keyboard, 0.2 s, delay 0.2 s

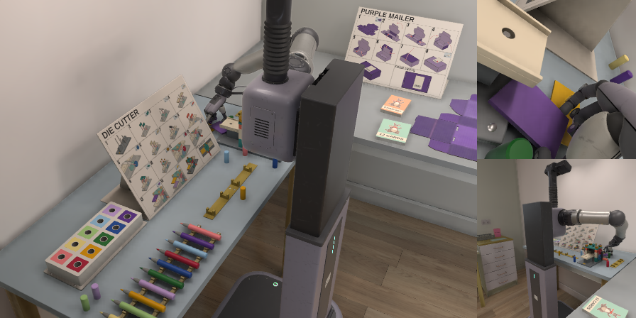R -77 1000 1578, 9 99 -5, -79 4 -61, 27, tips 13 12 91, 13 67 92, 5 37 55, -8 34 49. Base. Camera 1007, 0 59 81, 100 0 0

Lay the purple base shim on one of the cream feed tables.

> a9 r3 w12 x15 ring 0 1 -1
